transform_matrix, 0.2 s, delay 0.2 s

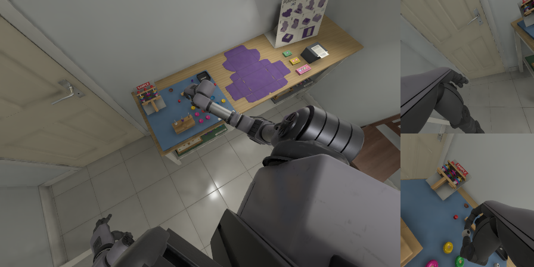R 483 -428 930, 0 -1 -100, 97 -23 0, 4, tips 15 31 108, 22 56 110, 5 44 67, -12 41 59, -27 39 53. L 390 290 1015, 0 0 -100, -100 0 0, 96, tips 15 12 123, 26 -105 124, 5 -106 125, -16 -106 122, -40 -102 103. Base. Camera 187 -45 1710, 16 -27 -95, -86 -51 0
right matrix: 0.233 0.973 0.001 0.483 0.973 -0.233 -0.010 -0.428 -0.010 0.004 -1.000 0.930; gripper: 0.004; thumb: 0.015 0.031 0.108; index: 0.022 0.056 0.110; middle: 0.005 0.044 0.067; ring: -0.012 0.041 0.059; little: -0.027 0.039 0.053
left matrix: 0.000 -1.000 -0.001 0.390 -1.000 0.000 0.000 0.290 0.000 0.001 -1.000 1.015; gripper: 0.096; thumb: 0.015 0.012 0.123; index: 0.026 -0.105 0.124; middle: 0.005 -0.106 0.125; ring: -0.016 -0.106 0.122; little: -0.040 -0.102 0.103
base: 0.000 0.000 0.000

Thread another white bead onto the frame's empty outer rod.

right matrix: -0.067 0.998 -0.001 0.449 0.998 0.067 -0.005 -0.360 -0.005 -0.001 -1.000 0.977; gripper: 0.000; thumb: 0.016 0.035 0.107; index: 0.022 0.052 0.108; ring: -0.011 0.041 0.060
left matrix: 0.000 -1.000 0.000 0.390 -1.000 0.000 0.000 0.290 0.000 0.000 -1.000 1.015
